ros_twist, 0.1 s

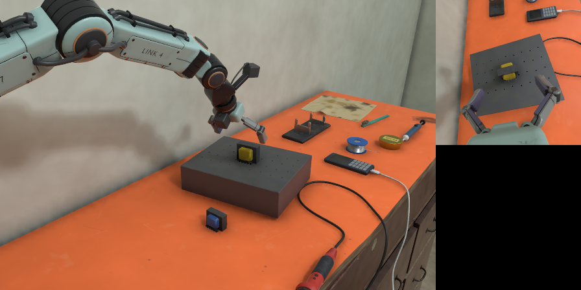R 401 -479 134, 47 -35 -81, -58 -81 1, 92. Camera -383 -361 478, 90 -8 -42, -8 -100 1

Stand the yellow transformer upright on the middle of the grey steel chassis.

twist: {linear: {x: -0.035, y: 0.027, z: 0.049}, angular: {x: 0.03, y: 0.06, z: 0.00}}
gripper: {position: 0.092}
